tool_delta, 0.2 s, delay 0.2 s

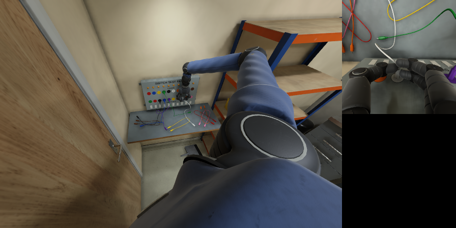R 121 757 916, -3 99 13, -99 -1 -14, 0, tips 0 -14 161, 15 2 159, -15 12 162. Base. Head -44 46. Camera 913, 0 73 69, 100 0 0

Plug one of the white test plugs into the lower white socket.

R500500501500500500524t500491498i500518501m500509498 B500500500
